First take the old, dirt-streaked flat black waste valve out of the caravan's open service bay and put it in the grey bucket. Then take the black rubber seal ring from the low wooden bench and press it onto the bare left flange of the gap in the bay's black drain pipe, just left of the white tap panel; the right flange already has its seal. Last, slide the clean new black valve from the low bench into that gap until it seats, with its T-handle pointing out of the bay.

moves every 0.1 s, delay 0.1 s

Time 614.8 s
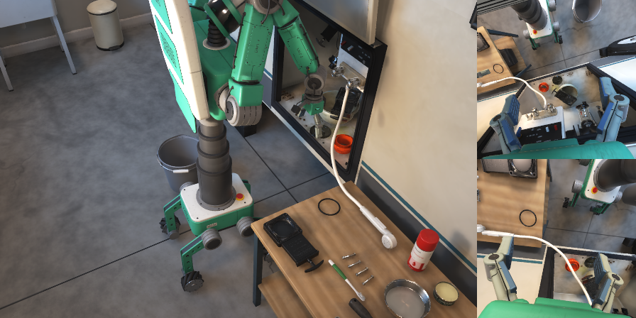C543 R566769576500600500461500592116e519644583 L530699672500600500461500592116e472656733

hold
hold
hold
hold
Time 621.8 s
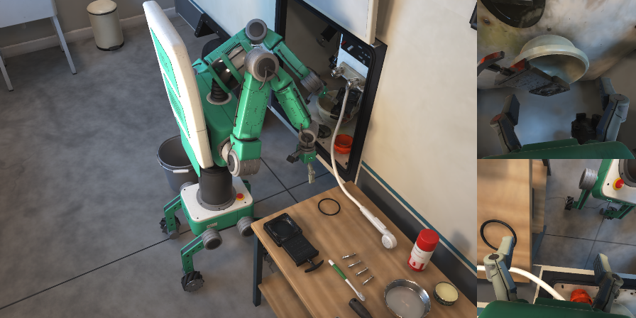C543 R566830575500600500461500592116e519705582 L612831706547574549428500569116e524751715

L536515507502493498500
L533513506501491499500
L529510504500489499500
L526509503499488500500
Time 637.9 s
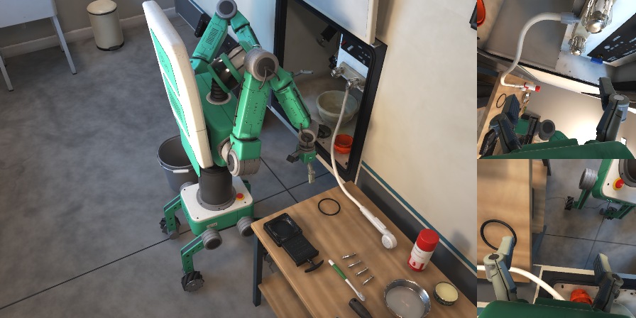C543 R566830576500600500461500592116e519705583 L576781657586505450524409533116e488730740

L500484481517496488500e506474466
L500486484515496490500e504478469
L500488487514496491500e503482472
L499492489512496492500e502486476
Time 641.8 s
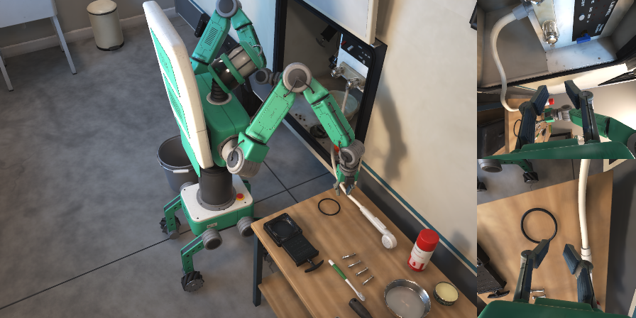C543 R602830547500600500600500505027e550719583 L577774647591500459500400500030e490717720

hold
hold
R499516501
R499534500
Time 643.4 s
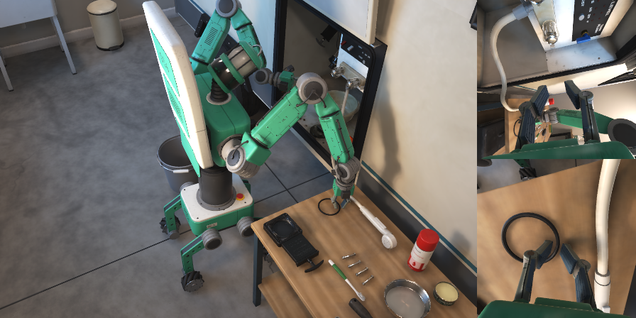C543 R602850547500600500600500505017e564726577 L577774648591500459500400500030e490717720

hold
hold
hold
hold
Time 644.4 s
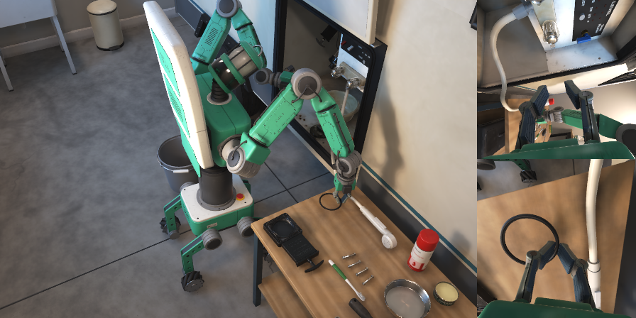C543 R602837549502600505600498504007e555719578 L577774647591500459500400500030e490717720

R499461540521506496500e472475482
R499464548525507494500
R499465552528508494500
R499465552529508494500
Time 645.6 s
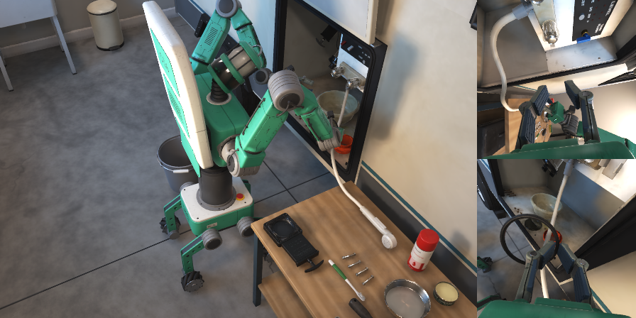C543 R602795611537538585593492463007e538705543 L577774647591500459500400500030e490717720

R500472557526508493500e523509530
R499475556525507493500e524512538
R490480549520505495500
R480487539513504497500
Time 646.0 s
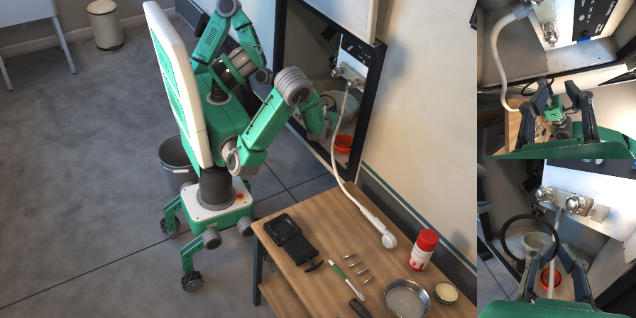C543 R601785633547506588588499453007e545708556 L577774648591500459500400500030e489717720

R473492528507502498500
R470497520
R465499518
R465501516
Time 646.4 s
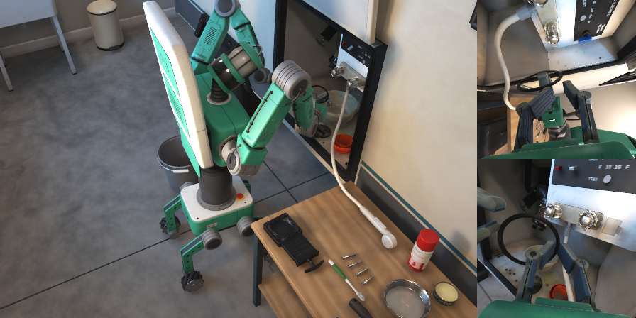C543 R591784641550500586586502450007e542707564 L575774648591501459501400500018e488716720

R477500510
hold
L506500496500501499500
L505499496500501499494
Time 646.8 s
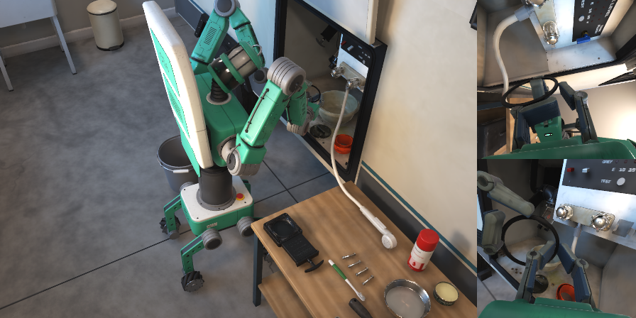C543 R586784643550500587587501450006e539707567 L576774648591501459501400499010e488716720

hold
hold
R506498498
R515498495
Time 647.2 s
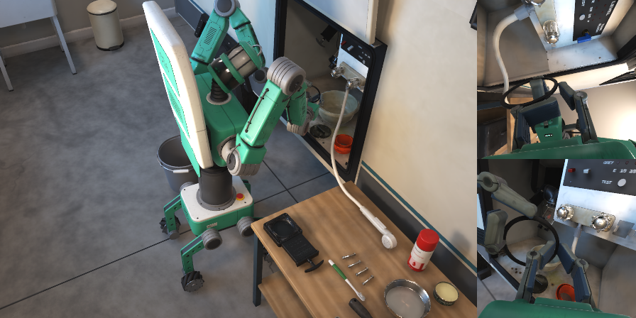C543 R587784643549500587587500451007e540707566 L576774648591501459501400499009e488716720

R523498490
R525498488
R524499488
R523499490
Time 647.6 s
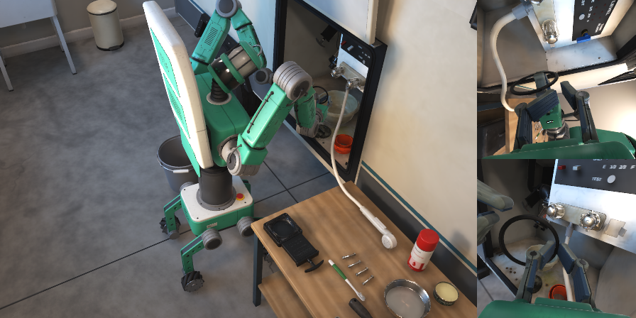C543 R597784639548500587587500452007e545709561 L577774647591500459500400500020e489717720

R515499493
hold
hold
hold
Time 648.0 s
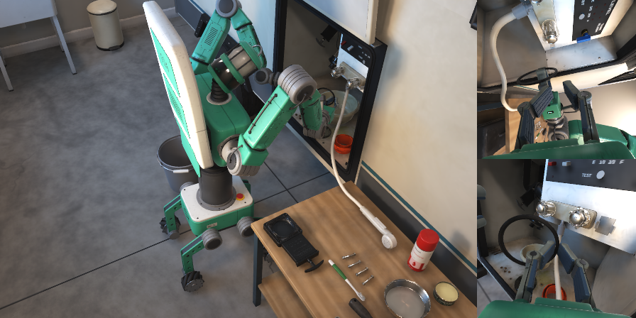C543 R601784637549500587587500451007e547710559 L577774647591500459500400500026e489717720

L499499497500498499500
L500499493500495499500
L504499491500495500500
L508498491500496500500
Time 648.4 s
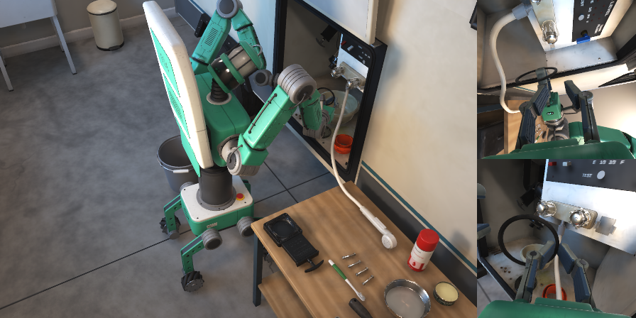C543 R601784637549500587587500451007e547710559 L577774645593500463499400500029e491715714

L513499493
L517499493
L519499494
L519498493
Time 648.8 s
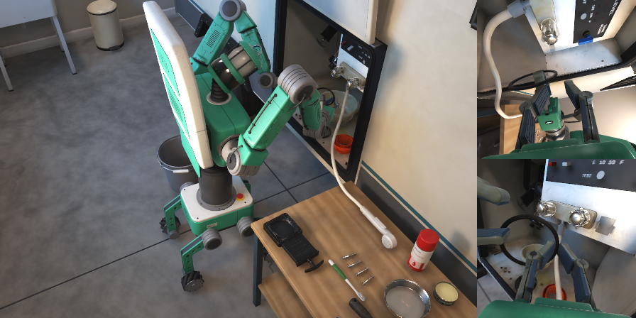C543 R601784637549500587587500451007e547709559 L586774642594500465499400500029e495716710

L520498493
L519499494e514507495
L512499497e510506499
Le504503500
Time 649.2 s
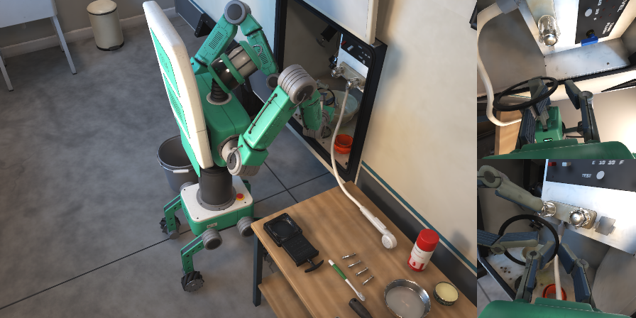C543 R601784637549500587587500451007e548709559 L592774640594500465500400500030e500718707

hold
L498498500
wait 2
L499498502
L499497504500500500470
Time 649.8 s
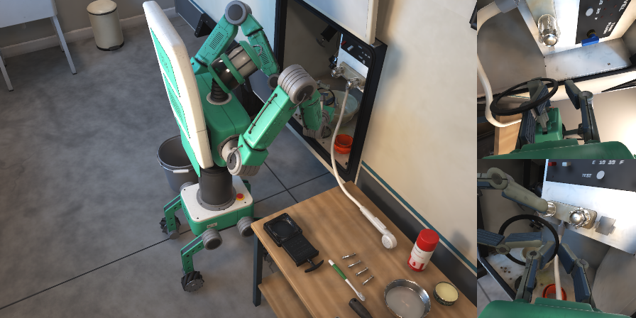C543 R601784637549500587587500451007e547709559 L592774640594500465499400500029e500718707

L499497504
hold
hold
hold
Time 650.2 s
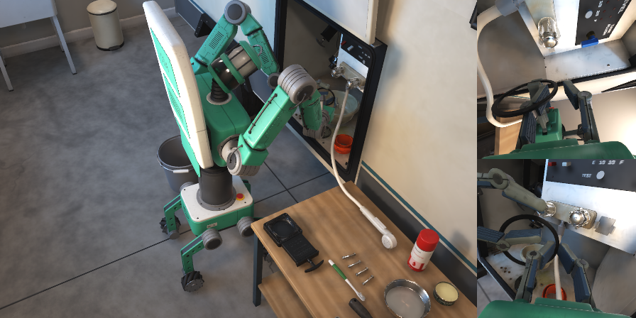C543 R601784637549500587587500451007e547709559 L592773641594500465500400500006e499718708

hold
hold
hold
R499498500500500500519
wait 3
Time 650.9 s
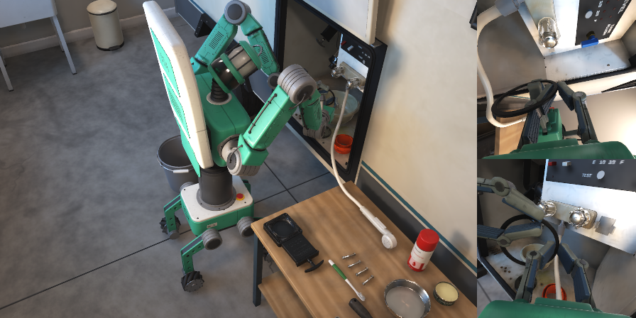C543 R601784637549500587587500451008e547709559 L592773641594500465500400500006e499718708

hold
hold
hold
hold
L503498515
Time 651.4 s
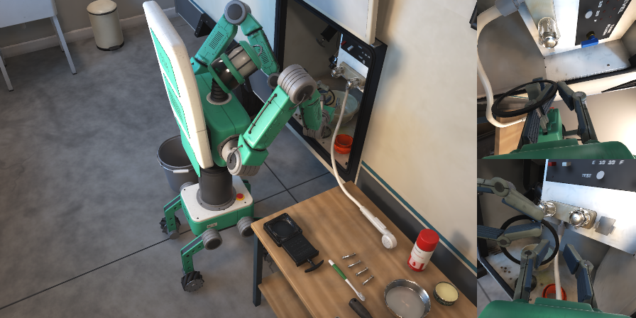C543 R601784637549500587587500451026e547709559 L592773641594500465500400500006e499718708

L506496531500498499500e495506523
L498490544500491497500e486499521
L486483549499484495500e478489509
R498498500 L477477551499479493500e472483500
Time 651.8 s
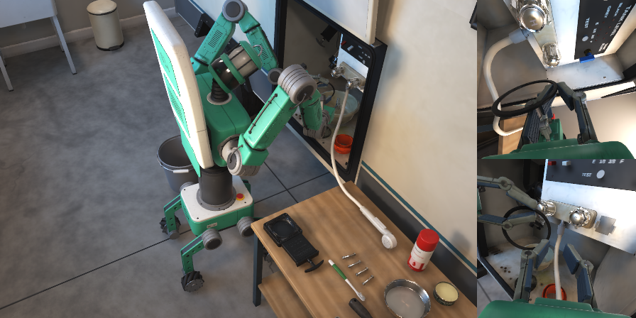C543 R601784638549500587587500451026e547709559 L592770657597496475496400500005e493717715

L476476553499476493500e473483497
L483476554499476493500e478486496
L492476553500476494500e484490495
L505476552500477495500
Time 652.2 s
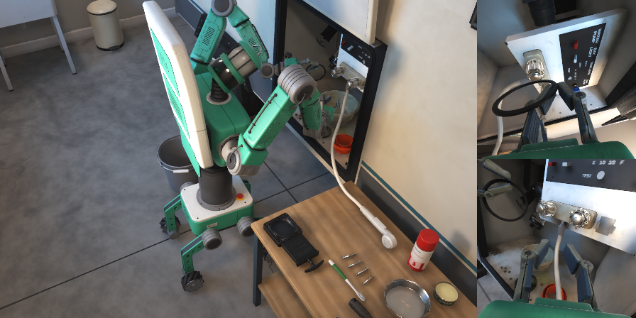C543 R601784638549500587587500451026e548709559 L585761678599487507487401498005e483711714

L516476551501478495500
L525475550501479495500e509501492
L530477549501481496500e515504494
L534481543501484497500e520508495
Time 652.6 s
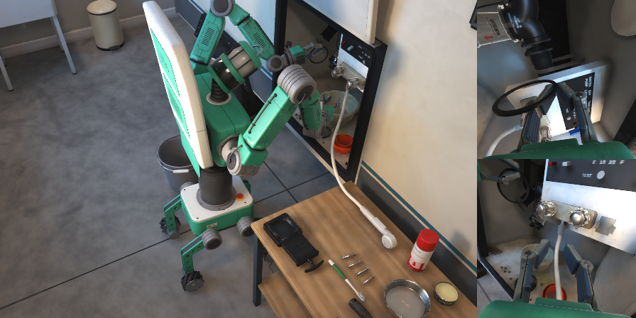C543 R601784638549500587587500451026e547709559 L594752699592481535482402493005e485711712

L537486536501488498500e524511496
L540492528e527515499
L543495522e528518502
L544498519e530520502
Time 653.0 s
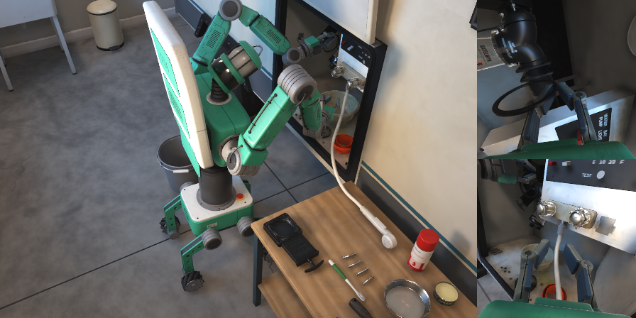C543 R601784638549500587587500451026e547709559 L611748712587479544481402490005e495716711

L541499517500500500500e528521501
L526498511
L509498503
hold
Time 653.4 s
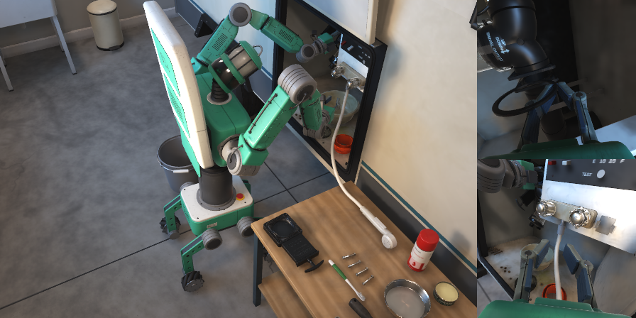C543 R601784638549500587587500451026e547709559 L623749717587479545482402490005e502721712

hold
hold
hold
L504498503500499500500
L510498507500497500500
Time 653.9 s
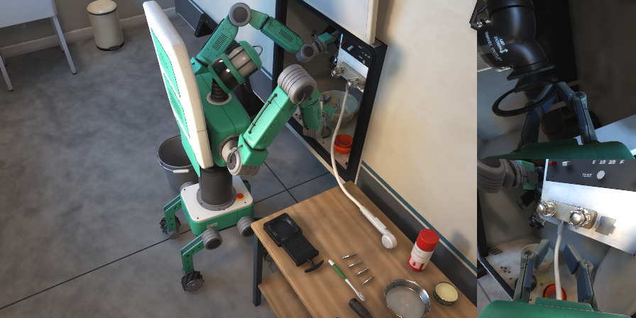C543 R601784637549500587587500451026e547709559 L623748718587479545482402490005e502722711

L514498509
L513498508500498500500
L512498507
L511498506
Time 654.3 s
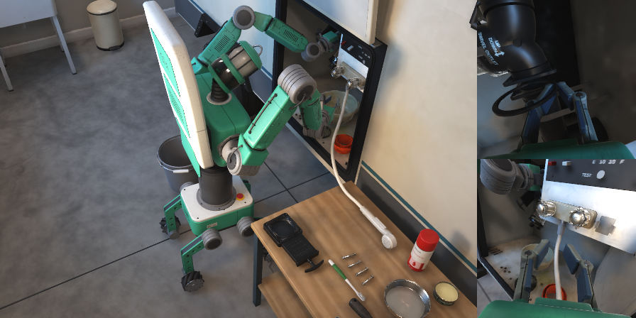C543 R601784637549500587587500451026e547709559 L629748721585479548482402489005e507725710

L511499506
L511498507
L512498506e511512503
L511498506
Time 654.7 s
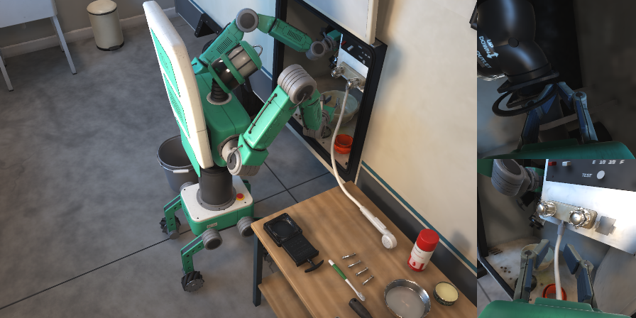C543 R601784637549500587587500451026e547709559 L635748724585479548482402489005e510728710

L506498504
hold
hold
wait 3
L504499503
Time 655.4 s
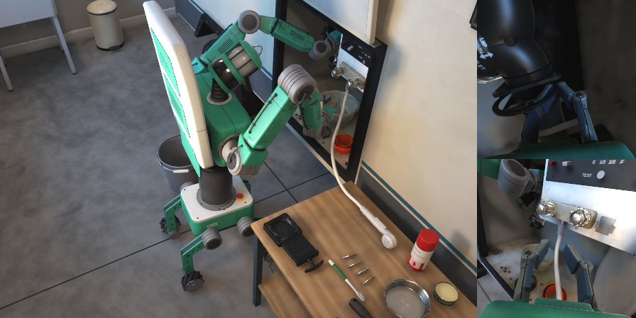C543 R601784637549500587587500451026e547709559 L637748725585479548482402490005e511729710

L509499506
L512499507
L511498506
L510498506
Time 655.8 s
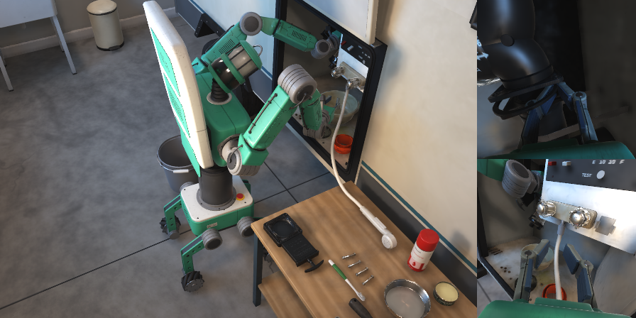C543 R601784637549500587587500451026e547709559 L641748727585479548482402490005e514733710

L510499506
L509499506
L508498506
L504498504
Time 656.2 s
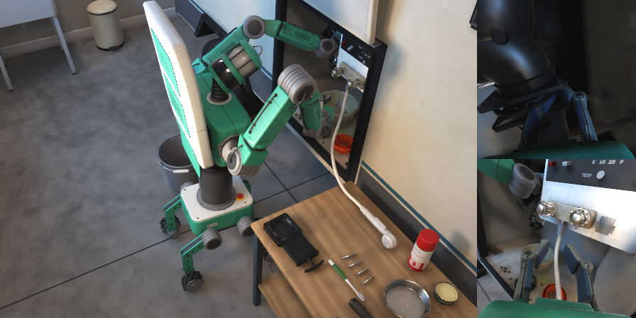C543 R601784637549500587587500451026e547709559 L646748729585480548482402490005e518736709

L501498503
hold
hold
L502498503
L505498505500501499500
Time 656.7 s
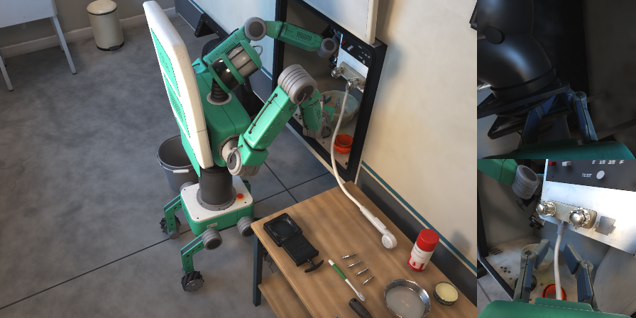C543 R601784637549500587587500451026e547709559 L647748730585479548482402490005e518737709

L506499505
L506499506501501500500
L506499506501501500500
L507498506
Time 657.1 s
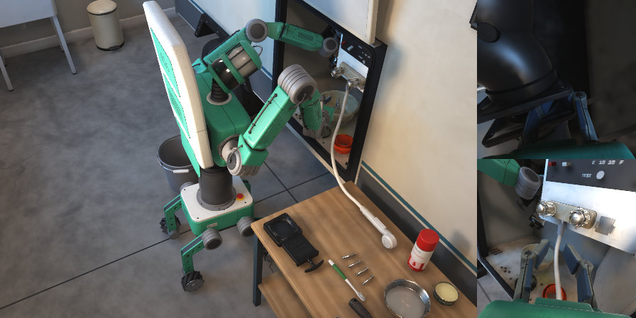C543 R601784637549500587587500451026e547709559 L649748731586480547482402490005e520740709

L505499505
L503499504
hold
hold
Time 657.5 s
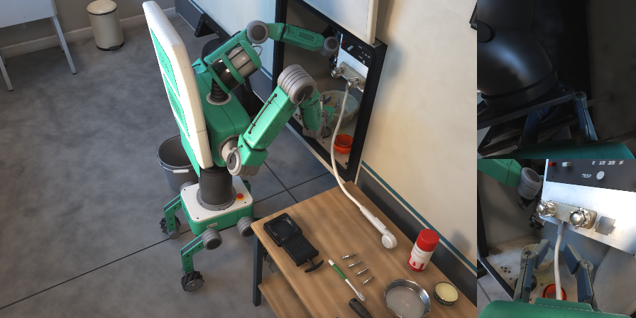C543 R601784637549500587587500451026e547709559 L650748731586480547482402490005e521741708

L503499505
L504499506
L504499507
L503499507501501499500
L502499507
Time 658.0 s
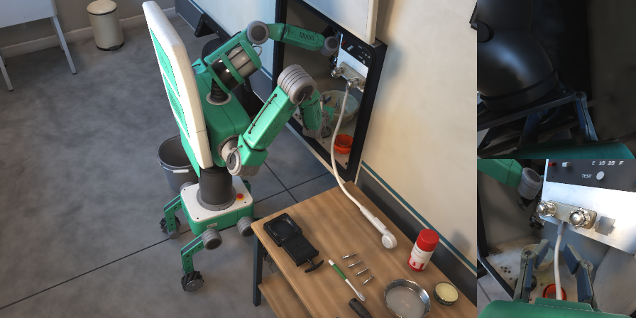C543 R601784637549500587587500451026e547709559 L651748732586480547483402490005e521741708

hold
hold
hold
L500498504500500499512
L499497504
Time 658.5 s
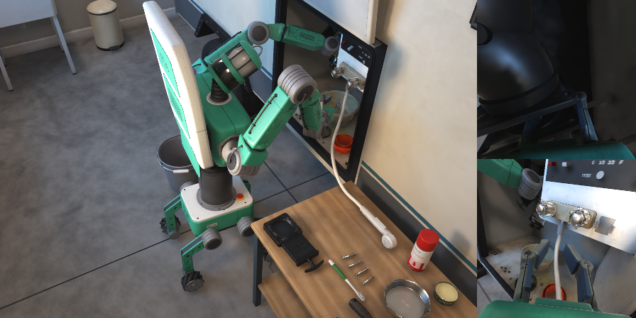C543 R601784637549500587587500451026e547709559 L651748732586479546482402490005e521742709

L498496503
L498495502
L497495500
L496495500
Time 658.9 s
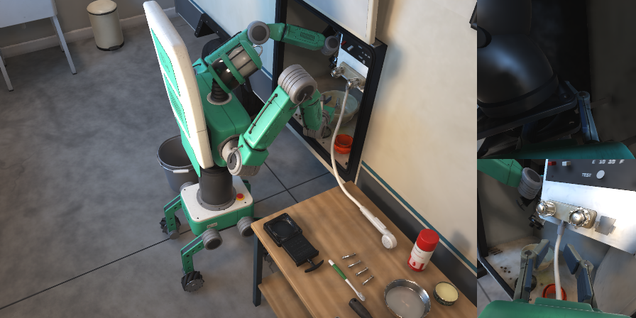C543 R601784637549500587587500451026e547709559 L651748733586479547482402490018e521741709

L496495500500501500500
hold
hold
L498498501
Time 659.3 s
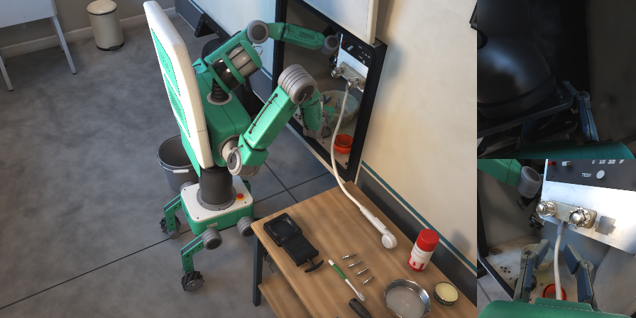C543 R601784637549500587587500451026e547709559 L651747733586479546481402490018e521741709

L498498501500500500512
L499499500
L500499499
hold
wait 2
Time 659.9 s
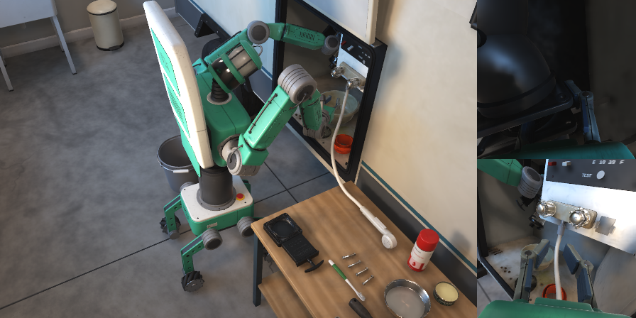C543 R601784637549500587587500451026e547709559 L651747733586479546482402490030e521741709

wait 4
L497498500e501504504
hold
hold
hold
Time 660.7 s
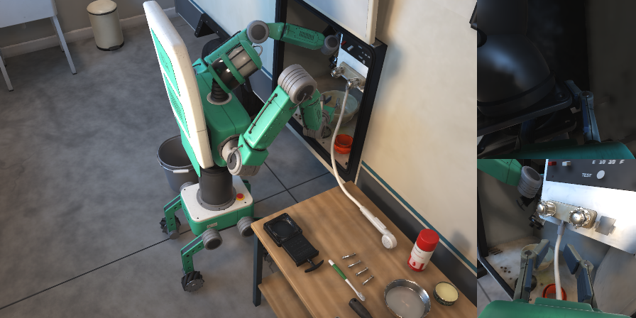C543 R601784638549500587587500451026e547709559 L651747733586479546482402490030e521741710

L496499498
L492499495
L488499494
L487500494
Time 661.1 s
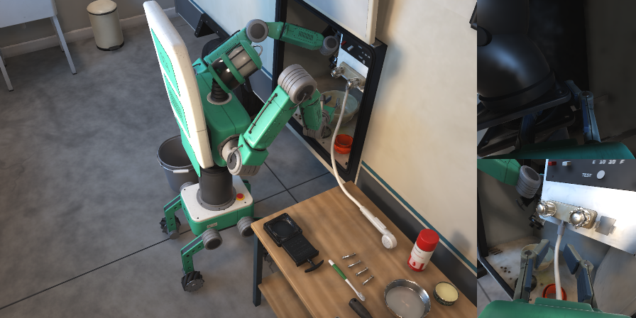C543 R601784637549500587587500451026e547709559 L649747731586479546482402490030e519739710

L486500494
L486501493
L486500493
L486501493
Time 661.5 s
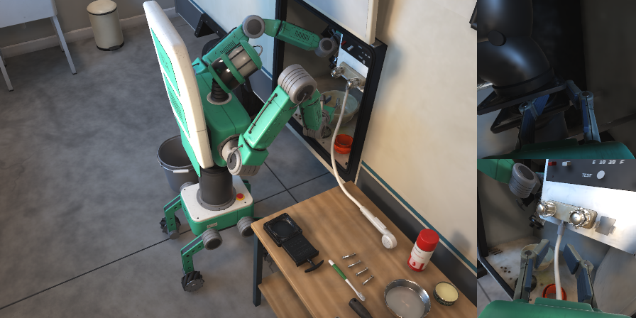C543 R601784637549500587587500451026e547709559 L643748728586479546482402490030e515734710

L486500494
L487500494
L492499497
L496499499
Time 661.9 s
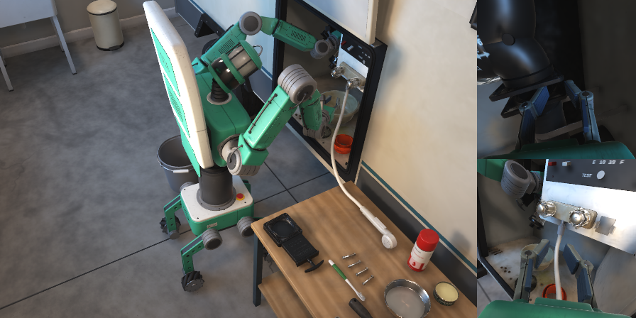C543 R601784637549500587587500451026e547709559 L639749726586479546481402490030e512731710

hold
hold
L498505499498500504511
L498512499496500508522e499501504
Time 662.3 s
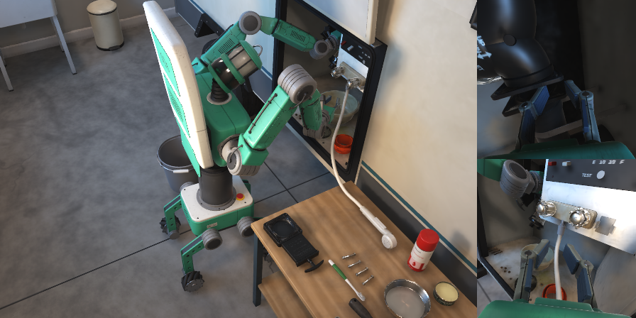C543 R601784637549500587587500451026e547709559 L638751726587483546485401492030e512730710

L497516499495501509500e498500504
L497516500495501509529e499499502
L498513500496500508500e500500499
L500510501497500507500
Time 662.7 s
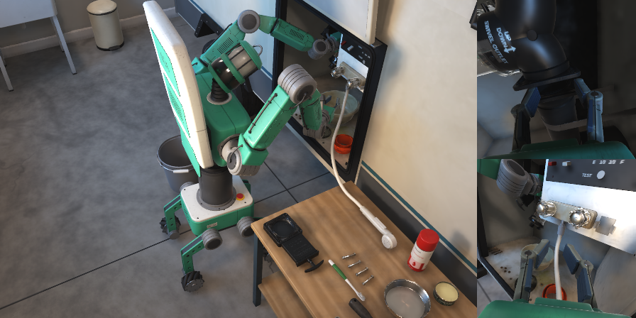C543 R601784637549500587587500451026e547709559 L638757726588497547497400498059e511729711

L504506502498500504500
L507501504
L509498505
L509498505
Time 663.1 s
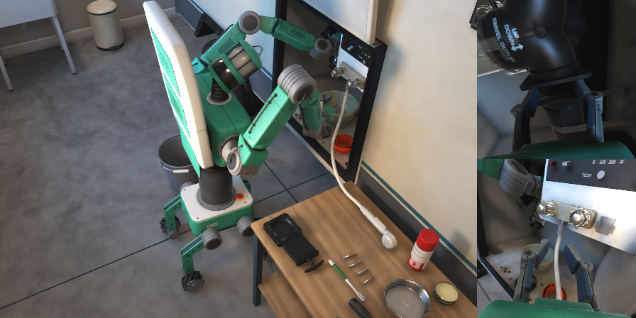C543 R601784637549500587587500451026e547709559 L641758727589499547500400499059e513731711

L509498505
L508498505
L505498503500500500500
hold
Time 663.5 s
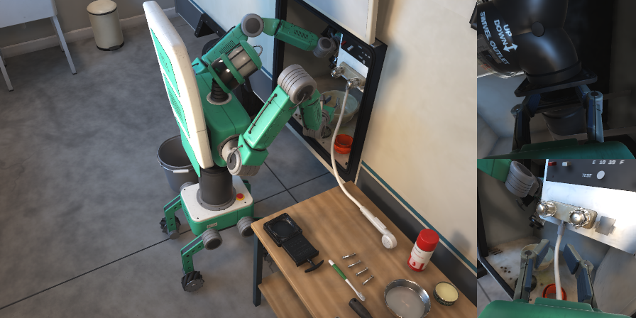C543 R601784637549500587587500451026e547709559 L645758729588500547500400500059e515734710

hold
L498498500
L499498501
L503499503
L507499504
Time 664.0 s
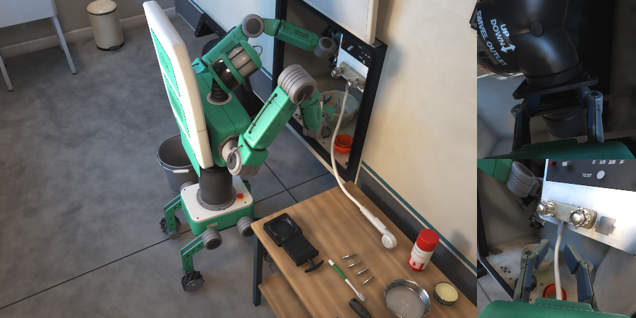C543 R601784637549500587587500451026e547709559 L645758729589500546500400500059e516734710

L510499506
L510498506
L510498506
L509498505
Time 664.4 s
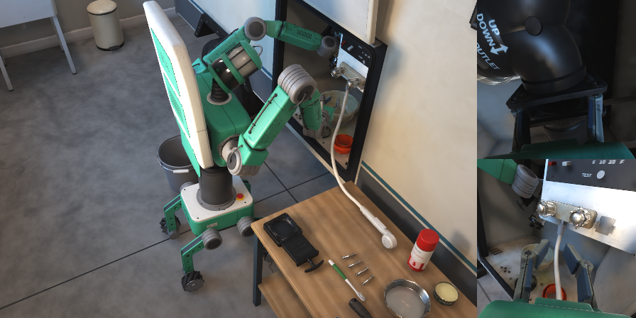C543 R601784637549500587587500451026e547709559 L650758731589500547500400500059e519739709

L510499506
L510498506
L510499506
L508498505
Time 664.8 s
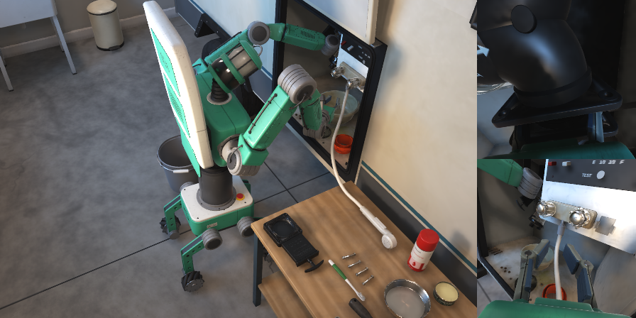C543 R601784637549500587587500451026e547709559 L654758734589500547500400500059e523744708

L504498503
hold
hold
hold
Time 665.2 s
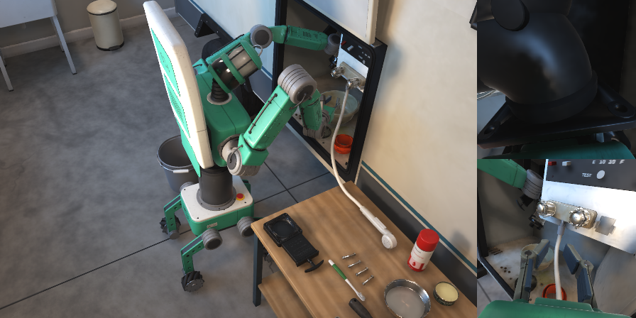C543 R601784637549500587587500451026e547709559 L656758735589500547500400500059e524745707

L498499502
L496499504
L496499504
hold
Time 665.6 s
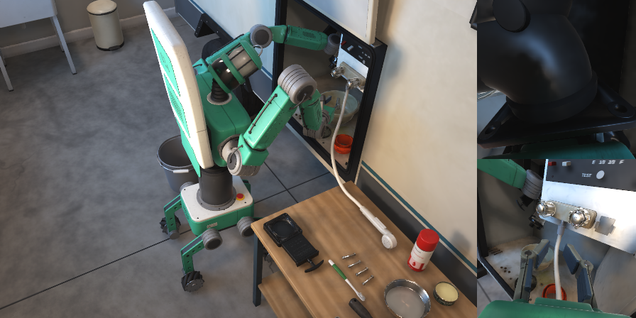C543 R601784637549500587587500451026e547709559 L656758735589500546500400500059e524745707

hold
L496499505
L496499506
L495499508
L494499509
hold
